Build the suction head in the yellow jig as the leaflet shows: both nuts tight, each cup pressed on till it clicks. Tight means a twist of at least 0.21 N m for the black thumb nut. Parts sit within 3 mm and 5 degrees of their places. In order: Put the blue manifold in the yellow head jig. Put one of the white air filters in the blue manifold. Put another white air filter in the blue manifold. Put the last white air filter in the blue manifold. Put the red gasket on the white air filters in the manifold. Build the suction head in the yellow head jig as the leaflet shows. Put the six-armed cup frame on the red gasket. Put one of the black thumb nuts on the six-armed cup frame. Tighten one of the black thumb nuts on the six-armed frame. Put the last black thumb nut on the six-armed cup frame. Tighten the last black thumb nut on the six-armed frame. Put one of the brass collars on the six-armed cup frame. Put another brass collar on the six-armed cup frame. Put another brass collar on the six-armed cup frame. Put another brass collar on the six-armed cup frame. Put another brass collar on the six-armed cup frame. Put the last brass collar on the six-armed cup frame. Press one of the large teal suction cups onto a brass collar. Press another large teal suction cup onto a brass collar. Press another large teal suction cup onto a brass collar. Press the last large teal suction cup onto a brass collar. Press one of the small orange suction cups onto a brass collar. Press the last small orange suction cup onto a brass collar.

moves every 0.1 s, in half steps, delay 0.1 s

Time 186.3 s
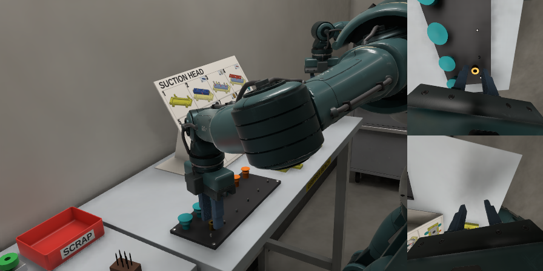C521 R593594564500600500598500480041e668542563 L494618413501600500559499419030e515540344

hold
L500500500500500500482
hold
hold
hold
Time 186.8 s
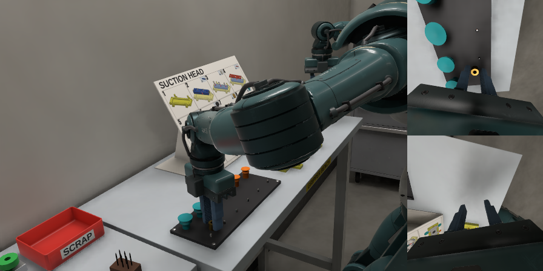C521 R593594564500600500598500480041e668542563 L494618413501600500559499419019e514540345

hold
hold
L500484500500500500496
L500464500
L500438500
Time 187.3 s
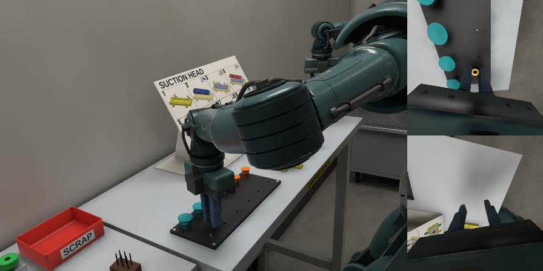C521 R593594564500600500598500480041e668542563 L493616413500600500559500419015e515540344

L503418501
L513418512
L527434528
L544462552
L559488568e454502549
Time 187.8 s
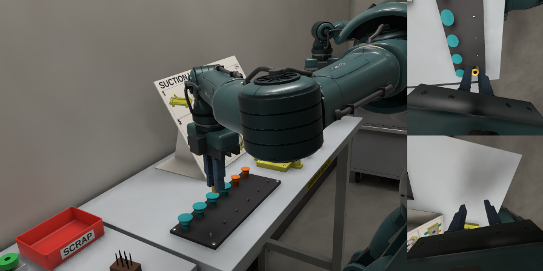C521 R593594564500600500598500480041e668542563 L497597417500600500559500419015e515537343

L565498574
L569500577
L569502577
L569500577
L567500578e457506603
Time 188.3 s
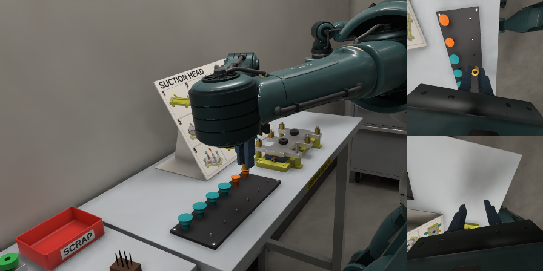C521 R593594564500600500598500480041e668542563 L516596438500600499559499419015e501540362

L569500577
L568500575
L568502575
L567500578
L567500578e506500621
